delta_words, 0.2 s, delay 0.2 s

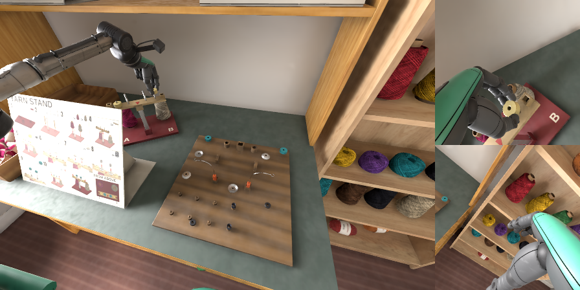R 428 73 139, -1 100 0, 21 0 98, 96, tips 15 -12 123, 21 106 124, 4 106 125, -13 107 122, -28 104 102. L -249 298 615, -1 100 2, 0 2 -100, 19, tips 15 -28 124, 24 -62 126, 6 -64 125, -10 -43 56, -22 -42 51. Base. Head 12 39. Camera 509, -1 70 72, 100 2 0

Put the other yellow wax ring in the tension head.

R right 0t500500500i500500500r500500500 L down 7 away 1 close 14t501488496i499506498m500506498r500501500l501500501 B500500500 E501500
